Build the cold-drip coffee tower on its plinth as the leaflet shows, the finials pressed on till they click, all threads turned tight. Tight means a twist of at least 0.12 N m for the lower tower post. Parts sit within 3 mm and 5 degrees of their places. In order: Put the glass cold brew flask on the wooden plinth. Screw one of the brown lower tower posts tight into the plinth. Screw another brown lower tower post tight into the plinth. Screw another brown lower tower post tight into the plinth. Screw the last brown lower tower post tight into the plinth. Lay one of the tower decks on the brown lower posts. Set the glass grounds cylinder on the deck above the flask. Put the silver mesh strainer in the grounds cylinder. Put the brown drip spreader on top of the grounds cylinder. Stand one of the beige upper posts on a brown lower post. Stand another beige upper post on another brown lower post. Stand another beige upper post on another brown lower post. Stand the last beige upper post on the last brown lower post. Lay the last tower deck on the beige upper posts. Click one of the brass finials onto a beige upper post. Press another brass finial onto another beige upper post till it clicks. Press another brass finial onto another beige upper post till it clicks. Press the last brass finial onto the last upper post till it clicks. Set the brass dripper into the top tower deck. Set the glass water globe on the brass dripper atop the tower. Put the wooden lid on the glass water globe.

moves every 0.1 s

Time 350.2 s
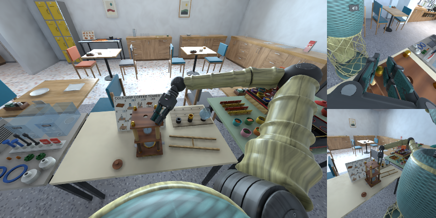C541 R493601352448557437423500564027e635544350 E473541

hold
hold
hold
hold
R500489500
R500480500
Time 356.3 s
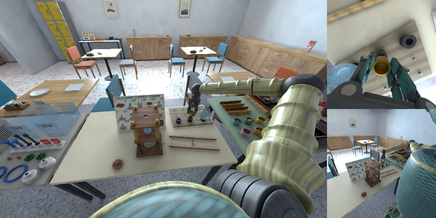C541 R565657426500600500423500564040e642552346 E473541

hold
hold
hold
R498488499e503502497
R497476498
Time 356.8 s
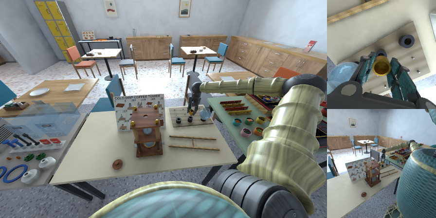C541 R565653426500600500423500564040e642552345 E473541

R492459495
R485447491
R477442485e502489495
R469443480
R464446476
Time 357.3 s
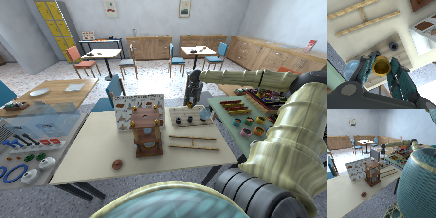C541 R554626419500600501423499564040e644548341 E473541

R460450473
R456454470
R454458469e483473507
R453461468e481473508
R453465468
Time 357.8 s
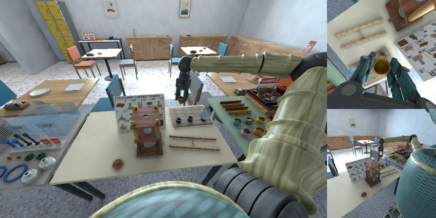C541 R532603404501600501423500564040e637533345 E473541

R452467467
R448468465499500501500
R447470464e466467510
R448474464e464469510
R447478463e460467509
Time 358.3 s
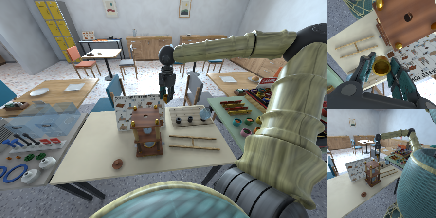C541 R505588386500600501423500564040e620515349 E473541

R445481463e456467509
R444487462e453470509
R446495463e452474509
R457507469
R468517477499500501500
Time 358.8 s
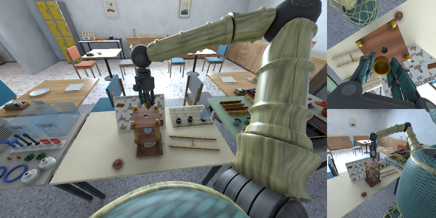C541 R479586369501600501423500564040e596499354 E473541

R481522487
R491520494
R497512497
hold
hold
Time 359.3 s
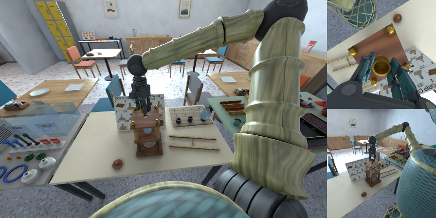C541 R475593366500600500423500564040e589499357 E473541

hold
R500500500
R501502501
R501504501
R501505500501500500500
R501505500
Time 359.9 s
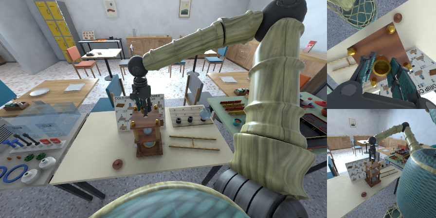C541 R476594366500600500423500564040e590499357 E473541

R500504499e500504503
R499504500
R499505500
R500506500
R500505499
